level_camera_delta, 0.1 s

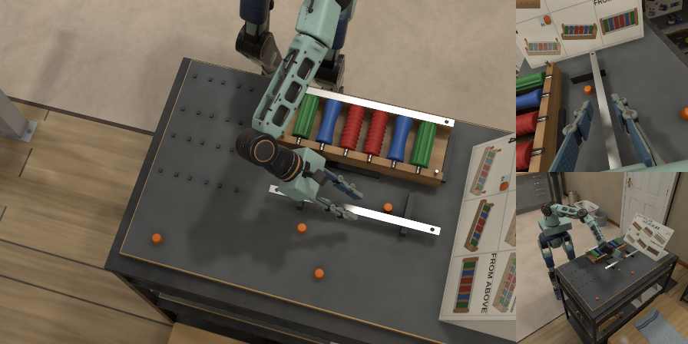R 122 1397 470, 70 69 -21, -28 0 -96, 38. Camera 1485, -5 93 37, 100 6 0

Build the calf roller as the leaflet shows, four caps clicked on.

R500517500500500500500
